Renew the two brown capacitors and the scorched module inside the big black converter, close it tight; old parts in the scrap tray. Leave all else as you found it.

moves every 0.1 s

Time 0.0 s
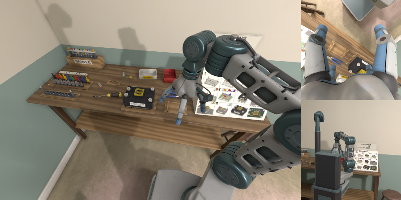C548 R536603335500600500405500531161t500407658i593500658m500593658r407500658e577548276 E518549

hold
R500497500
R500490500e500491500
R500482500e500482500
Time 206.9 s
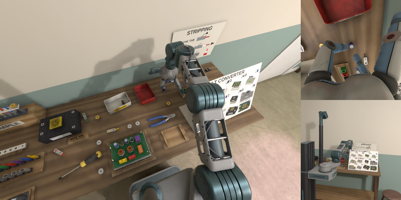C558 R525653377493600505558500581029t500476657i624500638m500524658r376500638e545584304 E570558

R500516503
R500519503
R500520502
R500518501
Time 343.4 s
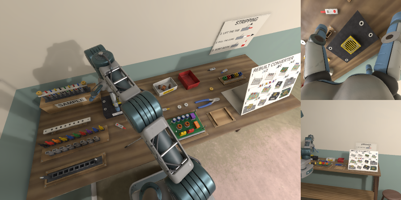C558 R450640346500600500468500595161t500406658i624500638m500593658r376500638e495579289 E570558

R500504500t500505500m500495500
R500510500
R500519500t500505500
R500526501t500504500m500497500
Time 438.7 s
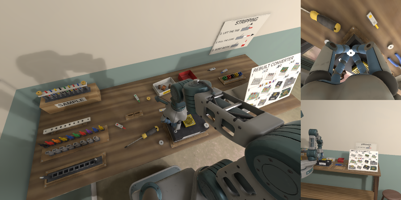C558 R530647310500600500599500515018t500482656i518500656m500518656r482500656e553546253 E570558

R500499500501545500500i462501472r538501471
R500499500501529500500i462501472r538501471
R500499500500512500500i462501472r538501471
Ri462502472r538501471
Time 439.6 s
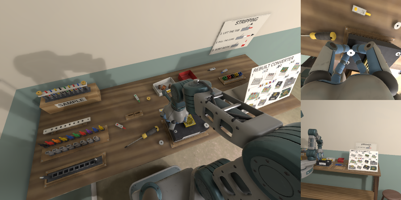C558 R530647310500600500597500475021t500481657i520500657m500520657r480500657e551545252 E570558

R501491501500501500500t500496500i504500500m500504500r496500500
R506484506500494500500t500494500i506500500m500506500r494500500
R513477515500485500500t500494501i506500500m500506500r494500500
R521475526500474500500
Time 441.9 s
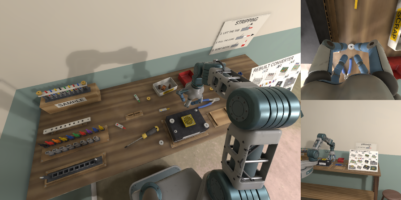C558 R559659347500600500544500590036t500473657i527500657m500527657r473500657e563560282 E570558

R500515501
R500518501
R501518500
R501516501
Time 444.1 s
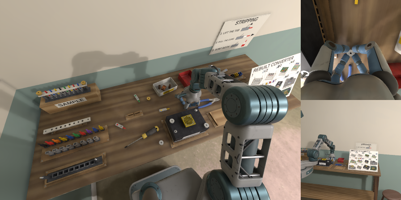C558 R560667347500600500544500590018t500481654i518500655m500518654r482500654e562564286 E570558

R500467499500488500500
R500455499500476500500
R500450498499465500500
R501456496499455500500i471500481r528500482
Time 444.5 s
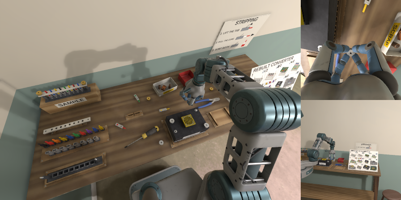C558 R560650347500600501513499599018t500481654i518500655m500518654r482500654e563559280 E570558

R502467494499449500500
R504480490500446500500
R505490488500445500500
R504496486500444500500
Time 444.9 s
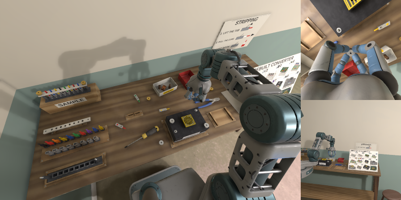C558 R561641343500600501442499581018t500481654i518500655m500518654r481500654e566556274 E570558

R504498486499444500500
R504498486499444500500
R504497486500444500500
R504497486500444500500
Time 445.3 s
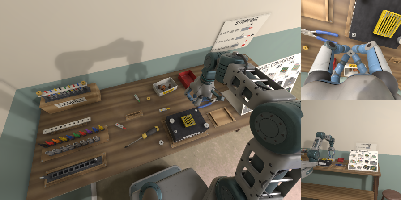C558 R563640337500600500401500514018t500481654i518500655m500518654r481500654e569554268 E570558

R505497486500445500500
R505498486500445500500
R504498486500445500500
R504498486500447500500
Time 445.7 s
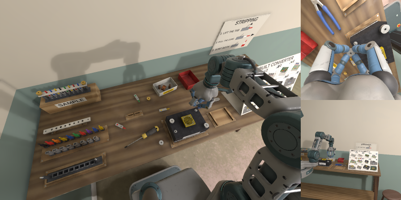C558 R565639332500600500421500439018t500481654i518500655m500518654r481500654e571553263 E570558

R504497488500453500500t500516492i470500480
R503498491500465500500
R502499494500478500500
R500499498500489500500
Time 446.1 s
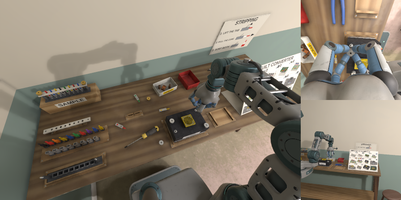C558 R566638328500600500462500407018t500481654i518500655m500518654r481500654e573552259 E570558

hold
R500500500
hold
hold
R500500500500500500500
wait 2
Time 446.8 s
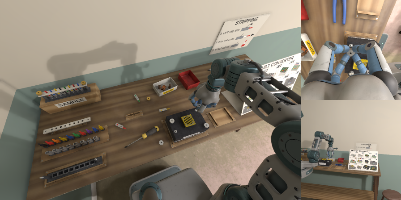C558 R566638328500600500465500406018t500481655i518500655m500518654r481500654e573552259 E570558

R501502500
R501506500
R501512499
R500515499
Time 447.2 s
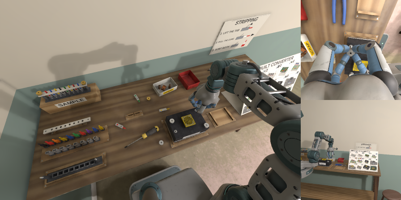C558 R566641328500600500465500406018t500481655i518500655m500518654r481500654e573553260 E570558

R500514499
R500512500
R500509500i470499479r528499482
R500507500
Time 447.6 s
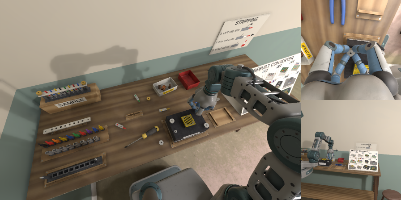C558 R566646328500600500465500406018t500481655i518500655m500518654r481500654e573554261 E570558

R500505500
hold
R500501501
hold
hold
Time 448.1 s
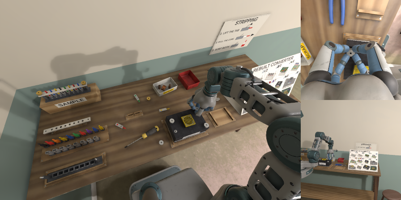C558 R566647328500600500465500406018t500481654i518500655m500518654r481500654e573554262 E570558

R500501501500525500500
R500501501500550500500
R500501501500561500500
R500501501500563500500i470499479r528499483
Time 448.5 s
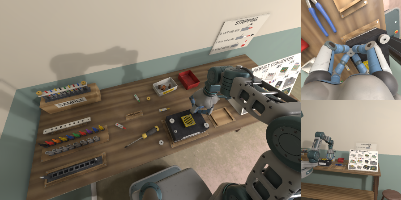C558 R566647328500600500415500448018t500481654i518500655m500518654r481500654e573553262 E570558

R500501501500563500500
R500501500500563500500
R500501500500563500500i470499479r528499483
R500501501500564500500i470499479r528499482
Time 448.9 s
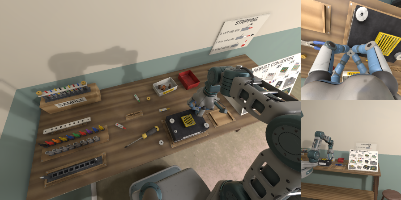C558 R566647327500600500403500523018t500481655i518500654m500518654r481500655e572552262 E570558

R500501501500564500500i470499479r528499482
R500501500500563500500i470499479r528499482
R500501500500563500500i470499479r528499482
R500501500499563500500i470499479r528499482
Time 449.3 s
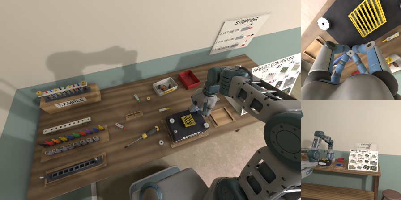C558 R566647328500600501468500595018t500481655i518500654m500518654r481500655e570551262 E570558

R500501500499563501500i470499479r528499482e499500502
R500501500500563501500i470499479r528499482
R500501500500563500500i470499479r529499482
R500501500500563500500i470499479r528498482
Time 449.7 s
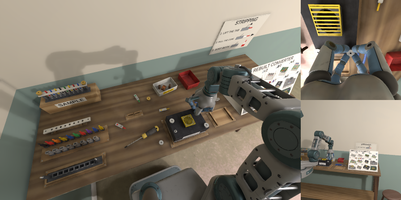C558 R566647328500600500545500589018t500481655i518500654m500518654r481500655e569551263 E570558

R500501500500563500500i470499479r529498482
R500501500500563500500i470498479r529498482
R500501500500562500500i470498479r528498482
R500501501500562500500i470498479r529498482
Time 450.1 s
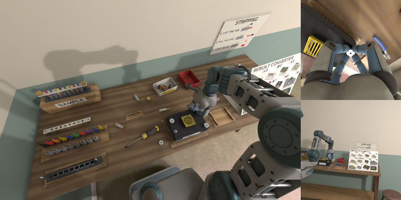C558 R566647328500600500598500520018t500481655i518500654m500518654r481500655e566550263 E570558

R500501501500563500500i470498479r529498482
R500501500501563500500i470498479r529498482
R500501500501562500500i470498479r529498482
R500501501500562500500i470498479r529498482
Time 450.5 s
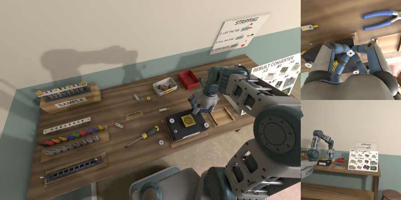C558 R566647328500600500569500428018t500481655i518500654m500518654r481500655e564549264 E570558

R500501501500562500500i470498479r529498482e495499502
R500501501500559500500i470498479r529498482
R500501501500538500500t500515492i470498479r529498482
R500501501500515499500i470498479r529498482
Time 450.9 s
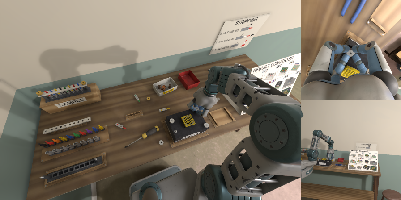C558 R566647328500600500509500400018t500481655i518500654m500518654r481500655e562549264 E570558

Ri470498479r529498482
Ri470498479r529498482
Ri470498479r529498482
R500500501500500500500t500508497i484499491m500485492r515499492
R499498500500502500500t500499500i499500500m500499500r499500500
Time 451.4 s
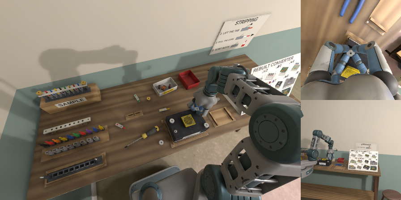C558 R566647327500600500508500400019t500481655i518500655m500518655r481500655e561549264 E570558

R499498500500489500500t500498500i502500500m500502500r498500500
R500498500500464500500r498500500
R500499500500445500500
R500500500500438500500
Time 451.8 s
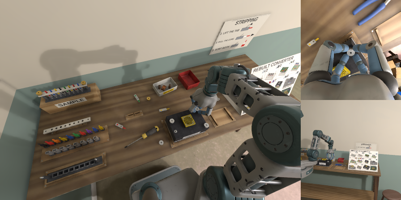C558 R566647327500600500558500419024t500479655i521500655m500521655r479500655e563549263 E570558

R500500500500438500500
R500500500500438501500
R500500500500437501500
R500500500500437500500i499500499
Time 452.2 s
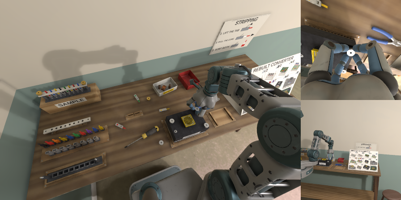C558 R566647328500600500600500495024t500479655i521500655m500521655r478500655e565549263 E570558

R500500499500438500500m500499499
R500500499500438500500i499500499
R500499500500438500500
R500499500500438500500
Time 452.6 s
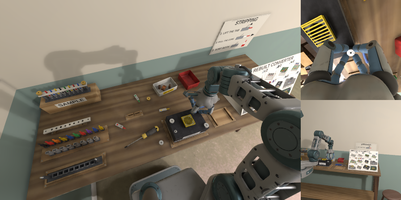C558 R566647328500600500567499575024t500479655i521500654m500521654r478500655e568550262 E570558

R500500500500437500500
R500500500500437500500i498500500
R500500499500438500500m500498500
R500500499499438500500i499500500
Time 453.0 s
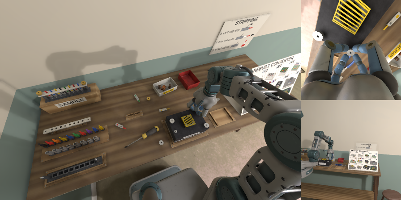C558 R566647327500600500483500599023t500479655i520500655m500521655r478500655e570551262 E570558

R501500500499438500500
R500500500500437500500
R500500500501438500500
R500500500500438500500m500499499
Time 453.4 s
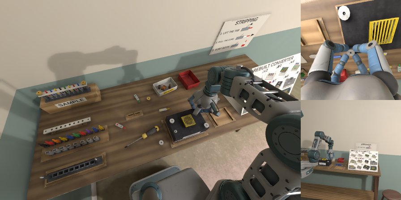C558 R566647327500600500418500557023t500479655i521500655m500520655r478500655e571552262 E570558

R500500500500438500500
R500500500500437500500
R500500500500437500500
R500500500500438500500
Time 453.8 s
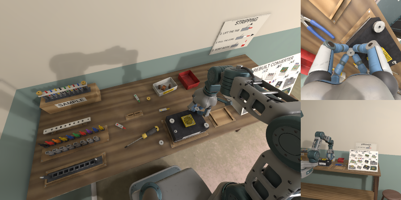C558 R566647327500600499408500461023t500478655i521500655m500520654r478500655e572553262 E570558

R500500500500438500500
R501500500501438500500t500501499
R500500500501451500500
R500500500500474500500i498500499
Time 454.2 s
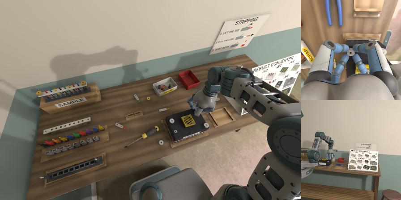C558 R566647327500600500460500408023t500479654i521500655m500520654r478500655e573554261 E570558

Rt500501500
hold
hold
R500499500t500498500i502500499m500503500r498500500
R500498500t500497500m500504500
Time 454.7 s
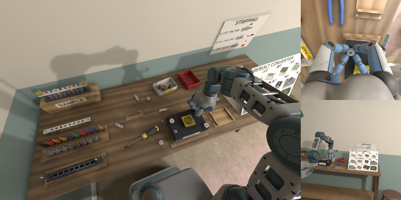C558 R566647327500600500462500407024t500479655i521500654m500521654r478500655e573554261 E570558

R500498500t500497500i503500500r498500500
Rt500497501i503500501m500503501r498500500
Rt500496502i505500502m500504502r496500501
Rt500495502i506500503m500505503r495500502
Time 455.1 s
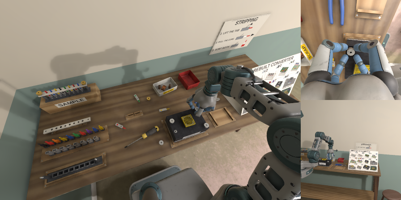C558 R566646327500600500462500407033t500474656i525500655m500526655r474500655e573554261 E570558

Rr495500502
Rt500497501i504500502m500503502
Rm500502501
Rm500502500
Rr499500500
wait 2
R500501500500498500500t500504500i495500500m500495500r504500500
